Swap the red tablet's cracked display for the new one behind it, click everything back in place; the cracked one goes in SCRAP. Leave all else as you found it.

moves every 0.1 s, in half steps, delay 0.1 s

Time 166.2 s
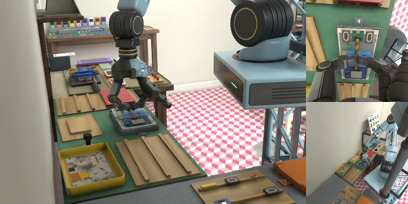C520 R479603520500600500596500529000t500488659i530624657m500508661r470620661e525444578

R500516500t500502499i500493505m500496498r500498501
R500516500i500494505r500499500e485514507
R500516500t500505497i500495504m500491495
R500520500t500514492i500496503m500478485r500504497
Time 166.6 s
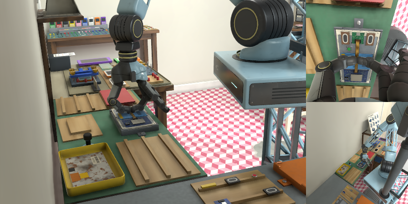C520 R479605521500600500596500529000t500488657i530617662m500507659r470613666e523446579

R500522500t500521486i500493505m500467474r500502498
R498524501t500521486i500492505m500466474r500499500
R500522500t500520488i500492505m500467476r500497502
Ri500492505m500467478r500499501
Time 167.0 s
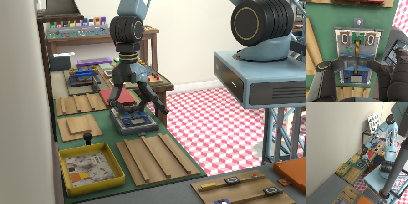C520 R479606521499600500596501529000t500490654i530611667m500507655r470611668e522447579

Ri500492505r500501499
Ri500492504
R500518500t500519489i500493503
R500508500t500514494i500503498m500475486
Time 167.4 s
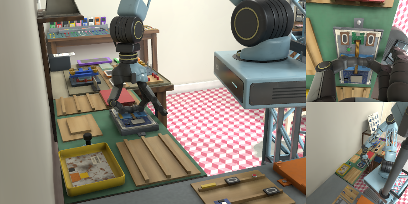C520 R479606521499600500596501529000t500490653i530601673m500507655r470605672e522447579

R498496501t500503500i500515491m500492498r500514490
R488482510t500496503i500522486m500505503r500522483
R477474522t500495503i500520487m500507503
R464478538i500514490r500513489
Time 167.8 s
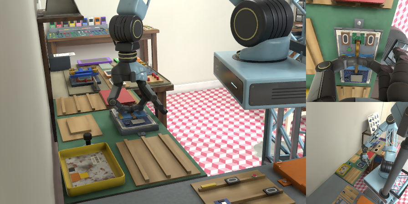C520 R478605521500600500596500528000t500489656i530611667m500507658r470612667e524446579

R452492548r500507493
R453502546e504526532
R464506534
R483504518
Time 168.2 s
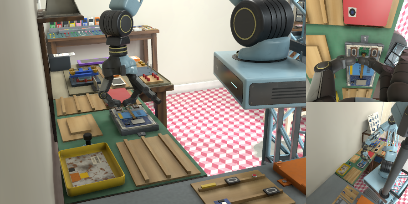C520 R469602530500600500596500529005t500485658i530624657m500513660r470621660e527449584

R494502506r500505496
R500500500
hold
Rt500502500m500498500r500503497
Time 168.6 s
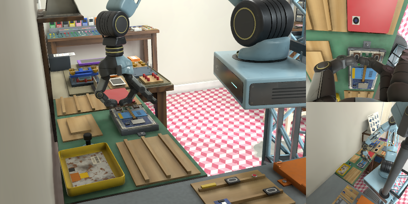C520 R467603533500600500596500529005t500485658i530624657m500513660r470622659e527450586

R502504499t500505500m500495500
R500508500
R500510500t500505500m500495500
R500510500t500502498m500496497r500502498
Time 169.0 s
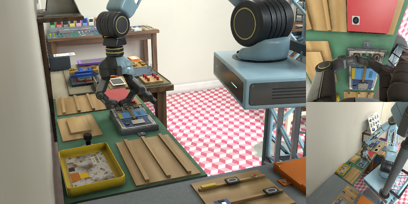C520 R467603533500600500596500529000t500488658i530624657m500510660r470622660e526450586

R500514500t500505497i500494505m500491495r500496503
R500518500t500502498i500491508m500496498r500491507
R500522500t500505498m500491496r500495504
R502528499t500513493i500494505m500479487
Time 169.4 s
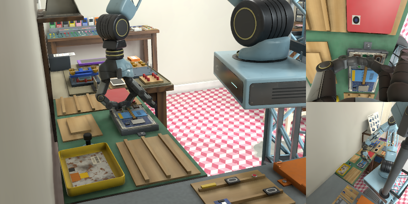C520 R467605533500600500596500529000t500490657i530620661m500508659r470615665e525451586

R502532499t500521486i500495503m500468476r500502498
R504536499t500521486i500495503m500467475r500499500
R504534501t500520489i500495503m500468478r500498501
Ri500492505
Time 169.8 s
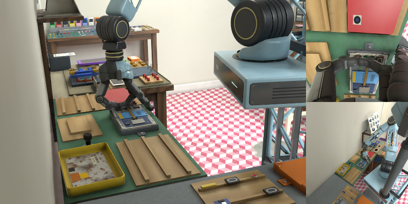C520 R466607532499600500596501529000t500491653i530612667m500507655r470609669e523452586

Ri500492505r500502498
Ri500492505
R506530500i500494503m500468480r500503498
R506514500t500514494i500502499m500476487r500508494
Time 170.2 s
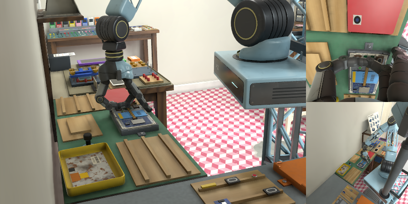C520 R466607532499600500596501529000t500491653i530604672m500507655r470604673e523452586

R509494501t500503501i500515490m500492499r500514490
R518480505t500495504i500518488m500505504r500521484e525484501
R532472509t500495503i500515489m500506503e538476501
R548478514i500511491r500511490e546470500
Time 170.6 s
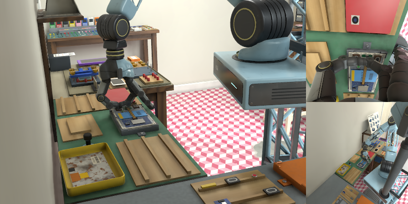C520 R468605533500600500596500528000t500489656i530613666m500508658r470613667e526451586

R560492517i500507494r500504496e546472500
R555502516r500502498e538482501
R544506514
R525506507
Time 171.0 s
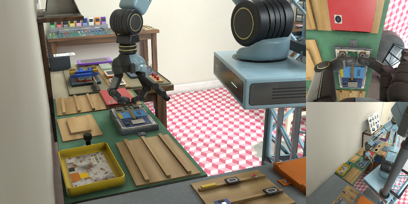C520 R479602536499600500596501529004t500486658i530624658m500512660r470624657e536445586

hold
hold
hold
R500504500t500504500m500497500
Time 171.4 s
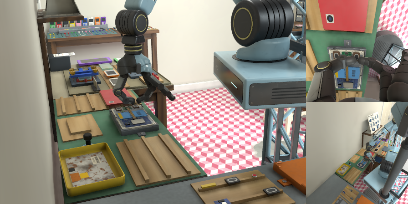C520 R482603537500600500596500528004t500485658i530624657m500512660r470625656e537444586

R500508500t500505500m500495500
R500510500t500505500
R500510500t500502498m500497498r500499501
R500514500t500505497i500493506m500492496r500493506
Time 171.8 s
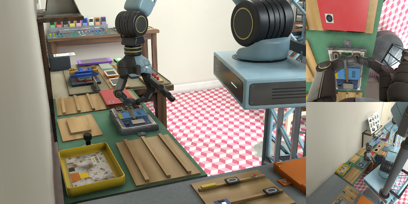C520 R482604537500600500596500529000t500489658i530624657m500509660r470625656e536445586

R500518500t500502498m500497498
R500522500t500505498i500492506m500492496r500493506
R500528500t500513493i500492506m500479487r500492506
R500532500t500520487i500492506m500468477r500492506
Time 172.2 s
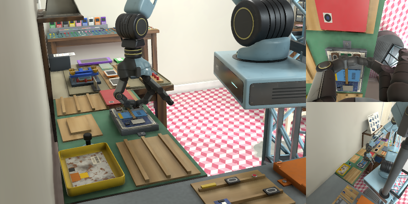C520 R482606537500600500596500529000t500490655i530618663m500509658r470619662e534446586

R503536501t500520488i500492505m500467477r500492506
Ri500492505m500468479r500492505
Ri500492505m500468480r500492505
Ri500492505r500493504
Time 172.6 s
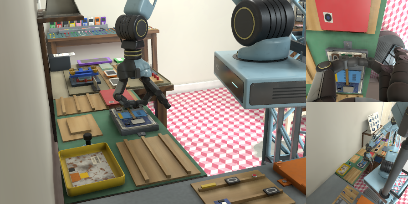C520 R481607537499600500596501529000t500492652i530608669m500508654r470610669e533446586

Ri500492505r500493504
R505530503t500519491i500494503m500469481
R505514503t500509501i500503498m500481497r500503498
R505496503t500479520i500515491m500509514r500515490e508498504
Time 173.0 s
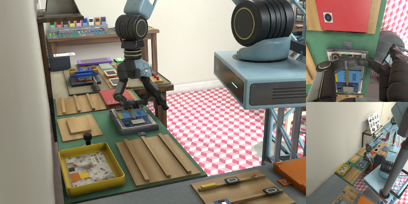C520 R481607537499600500596501529000t500492652i530599675m500508654r470601674e533446586

R504482501t500459522i500522485m500539521r500520486e519490500
R501470502t500455518i500521485m500547519e524484497
R495460504t500451512m500548513r500512491e534478494
R488452514t500460504m500522503e541478496
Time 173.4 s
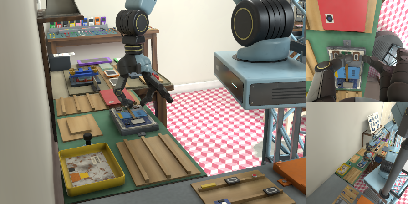C520 R483602537500600500596500528040t500472670i530618662m500535675r470618662e538444585

R474462546t500481501m500506500e540496515
R458478580501500497500t500500499e533518538
R446496603m500498500
R445504605t500506500
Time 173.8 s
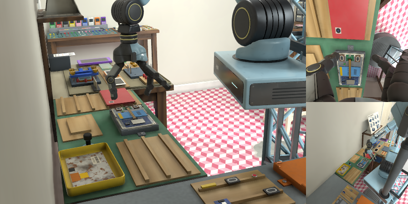C520 R477594546500600500596500529096t500437676i530625657m500556678r470625657e546443588

R447506600
R451506593502502499500
R459504578e499534532
R468502558502500499500e504538534
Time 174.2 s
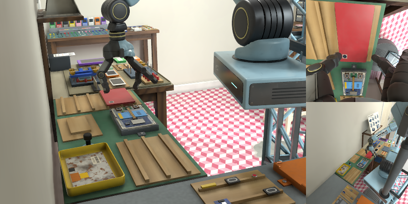C520 R467595567502600500596499528089t500443676i530625657m500555678r470625657e548451597

R483502533e506528525
R493502513
hold
hold
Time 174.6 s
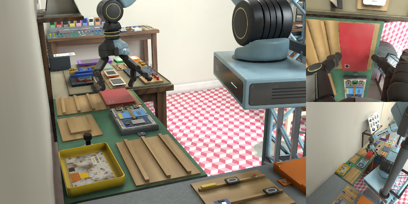C520 R462596575502600500596498529089t500443676i530625657m500555678r470625657e549457603

hold
hold
hold
R500524500
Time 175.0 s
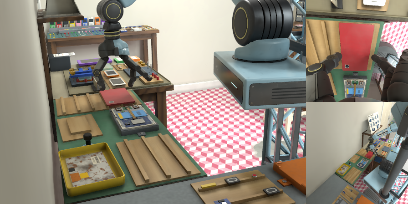C520 R462595575502600501596498528089t500443676i530625657m500555678r470625657e549456603

R500544500
R499548498
R499532498
R500516500
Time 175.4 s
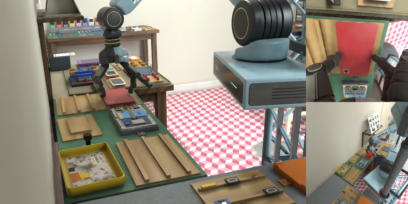C520 R462603574502600500596498528089t500443675i530625657m500555678r470625657e545460604

Rt500499501m500497500
R502510499t500506501i500497502m500486499r500497502
R502510499t500514500i500493506m500476498r500493506
Rt500519499i500492506m500469496r500493506
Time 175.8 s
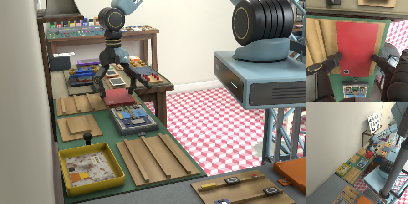C520 R462603575500600500596500528087t500444676i530623659m500553678r470623658e545460604

Rt500532495i500492506m500453488r500492506
Rt500537492i500492506m500445481r500492506
R500506500i500492505m500444481r500492506
R500500500t500540490i500492505m500441478r500492505
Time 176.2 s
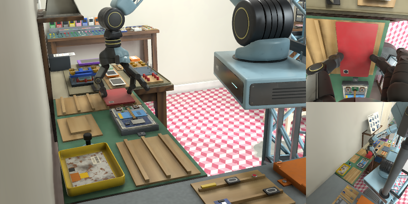C520 R462603575501600501596499528078t500448675i530613666m500549678r470614666e545460604

R500494500i500492505r500492505
R499490498i500492505r500492505
R499482498i500492505r500492505
R500478500i500491504r500493504
